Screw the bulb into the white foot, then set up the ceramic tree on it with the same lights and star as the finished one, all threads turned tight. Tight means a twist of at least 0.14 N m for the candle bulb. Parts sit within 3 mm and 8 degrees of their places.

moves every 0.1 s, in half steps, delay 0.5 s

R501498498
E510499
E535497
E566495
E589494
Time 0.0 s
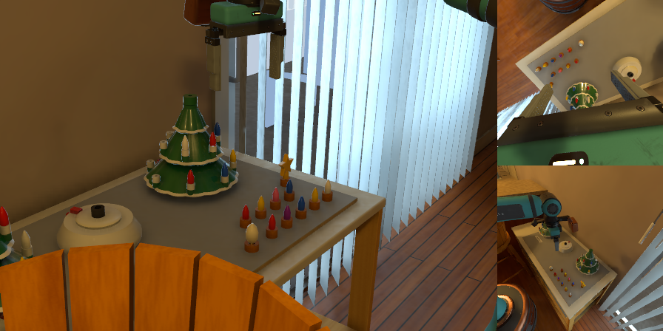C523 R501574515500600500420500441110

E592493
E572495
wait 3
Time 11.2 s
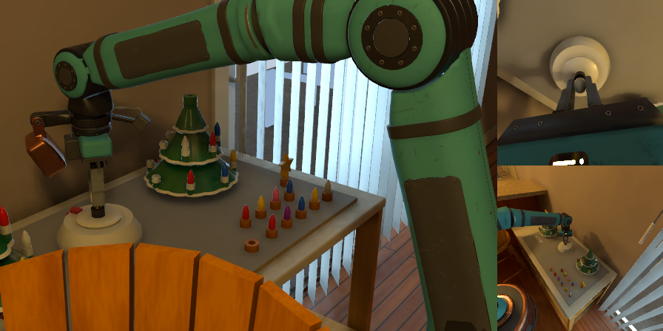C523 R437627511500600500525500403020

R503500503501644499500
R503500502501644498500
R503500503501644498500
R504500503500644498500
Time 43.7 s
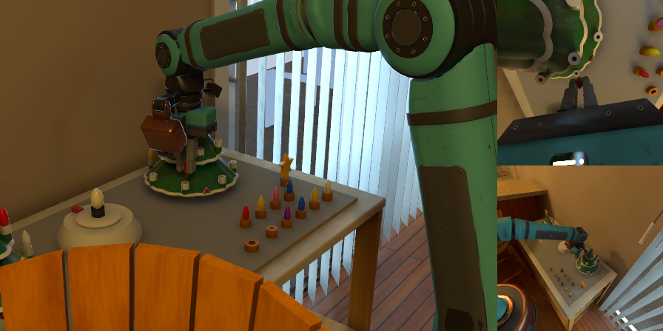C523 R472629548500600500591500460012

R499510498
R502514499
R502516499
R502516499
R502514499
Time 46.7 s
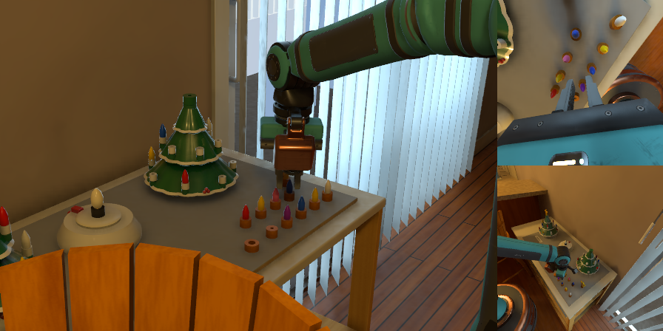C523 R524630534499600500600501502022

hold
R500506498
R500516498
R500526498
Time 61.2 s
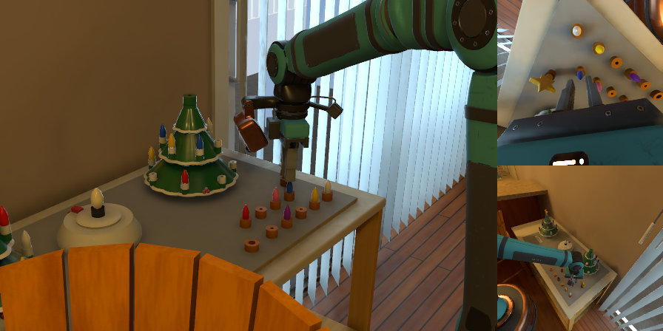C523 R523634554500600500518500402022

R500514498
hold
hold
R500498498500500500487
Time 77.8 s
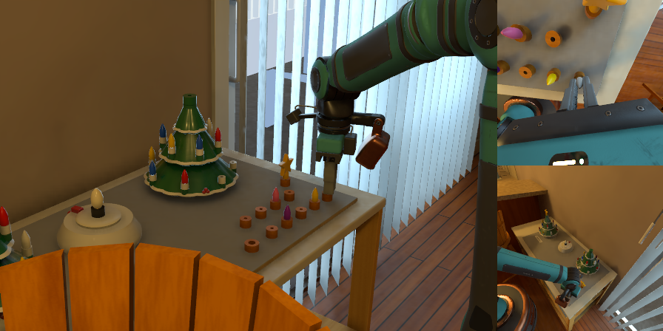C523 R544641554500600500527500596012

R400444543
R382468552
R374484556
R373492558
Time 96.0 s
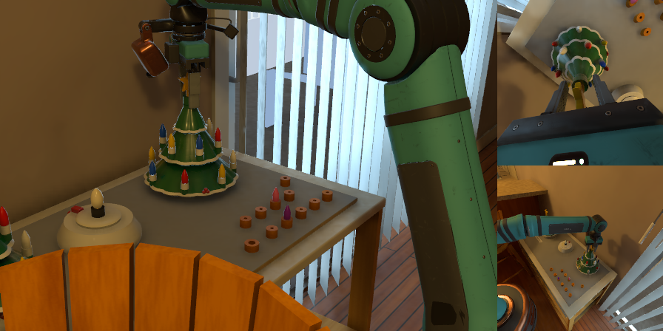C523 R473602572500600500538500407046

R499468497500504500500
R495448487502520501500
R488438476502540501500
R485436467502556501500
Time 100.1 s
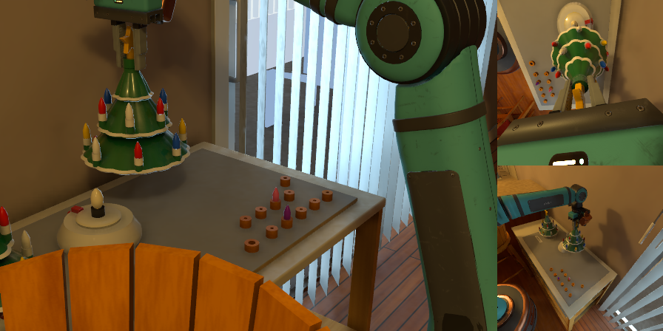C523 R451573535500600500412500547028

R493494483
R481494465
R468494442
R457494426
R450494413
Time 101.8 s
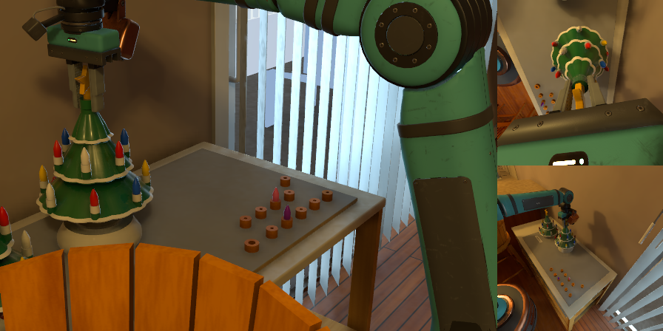C523 R437586512500600500412500548028

R504504500
hold
hold
hold
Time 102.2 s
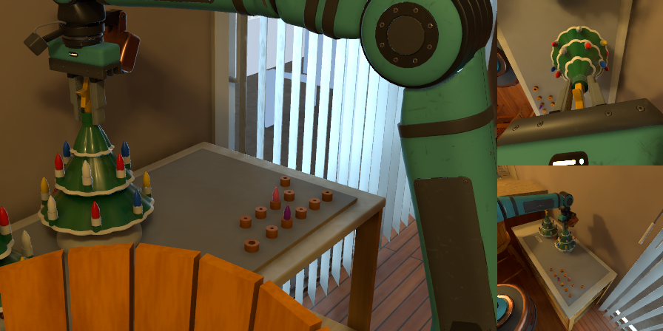C523 R437590512500600500412500548028

R502500499500500500532
hold
hold
hold
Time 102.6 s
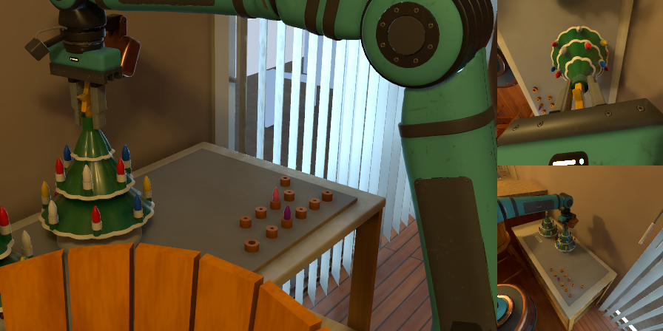C523 R437592512500600500412500548028

R503496501
R503488501
R503476501
R502454499
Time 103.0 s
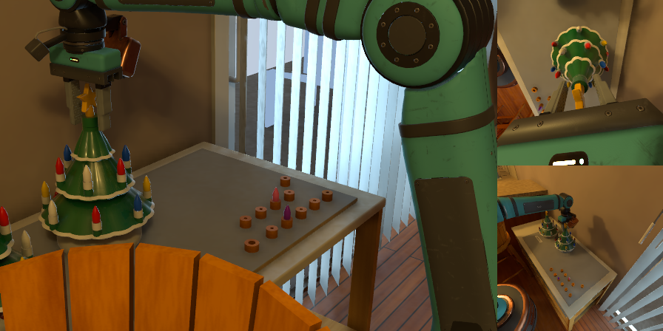C523 R437592512500600500412500548059

R504432498
R504408498
R504394500
R503392501
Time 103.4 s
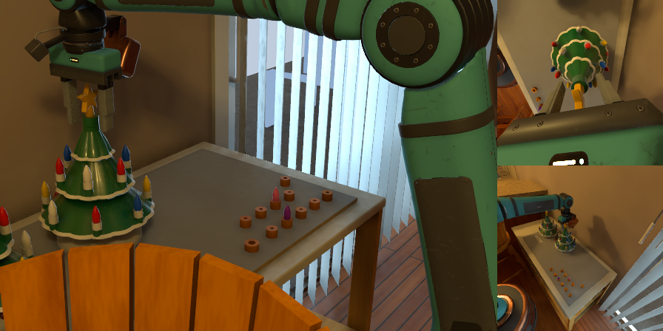C523 R437592512500600500412500548060

R503402501
R502424499
R502448499
R504472498
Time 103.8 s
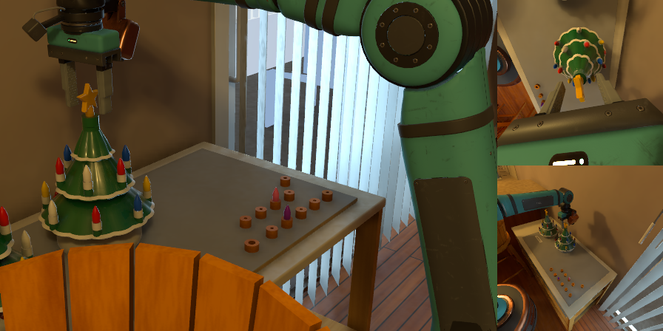C523 R437583512500600500412500548060

hold
hold
hold
hold
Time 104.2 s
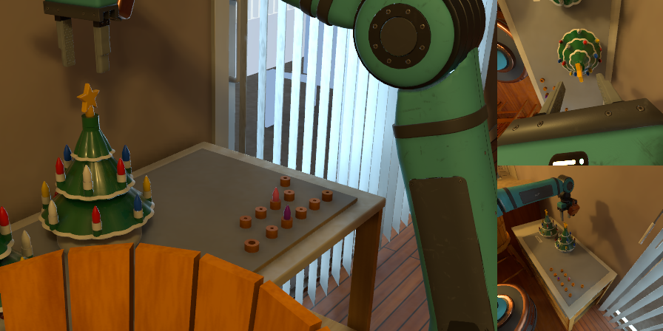C523 R437566512500600500412500548060

hold
hold
hold
hold
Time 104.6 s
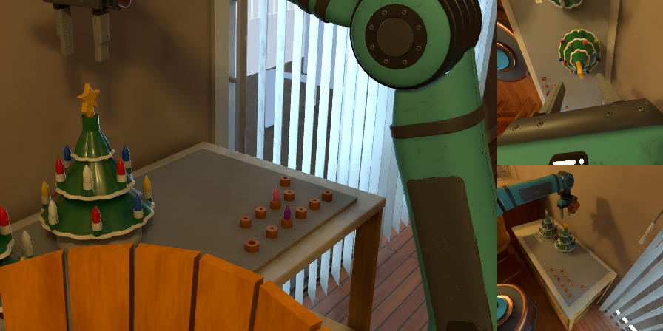C523 R437563512500600500412500548060

hold
hold
hold
hold
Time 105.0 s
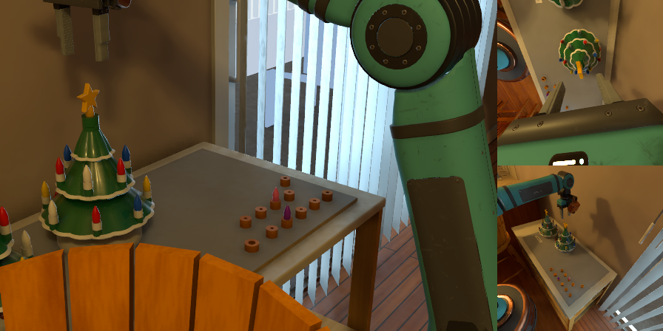C523 R437563512500600500412500548060

hold
hold
hold
hold
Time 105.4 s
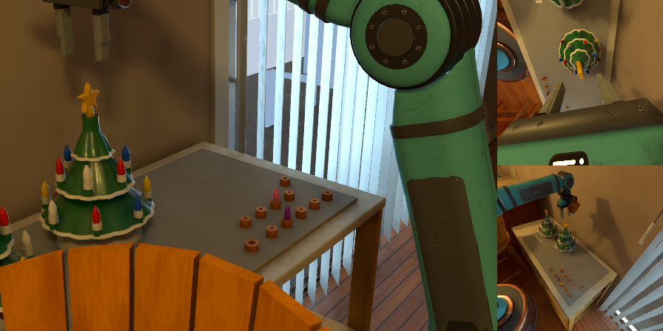C523 R437563512500600500412500548060

done
